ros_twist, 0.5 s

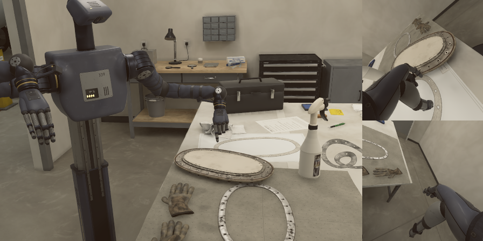R 399 -280 352, 0 0 -100, 100 0 0, 96, tips 15 -12 123, 21 106 124, 4 106 125, -13 107 122, -28 104 102. L 190 565 65, 1 0 -100, -78 63 0, 47, tips 15 -4 125, 15 -89 126, 6 -44 74, -10 -40 66, -21 -39 60. Camera 1464 -494 719, -79 52 -32, 56 82 -4

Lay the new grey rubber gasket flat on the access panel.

right_twist: {linear: {x: 0.000, y: 0.000, z: 0.000}, angular: {x: 0.00, y: 0.00, z: 0.00}}
right_gripper: {position: 0.096}
right_thumb: {thumb_x: 0.000, thumb_y: 0.000, thumb_z: 0.000}
right_index: {index_x: 0.000, index_y: 0.000, index_z: 0.000}
right_middle: {middle_x: 0.000, middle_y: 0.000, middle_z: 0.000}
right_ring: {ring_x: 0.000, ring_y: 0.000, ring_z: 0.000}
right_little: {little_x: 0.000, little_y: 0.000, little_z: 0.000}
left_twist: {linear: {x: 0.002, y: -0.004, z: -0.023}, angular: {x: 0.00, y: 0.00, z: 0.05}}
left_gripper: {position: 0.047}
left_thumb: {thumb_x: 0.000, thumb_y: 0.000, thumb_z: 0.000}
left_index: {index_x: 0.000, index_y: 0.000, index_z: 0.000}
left_middle: {middle_x: 0.000, middle_y: 0.000, middle_z: 0.000}
left_ring: {ring_x: 0.000, ring_y: 0.000, ring_z: 0.000}
left_little: {little_x: 0.000, little_y: 0.000, little_z: 0.000}
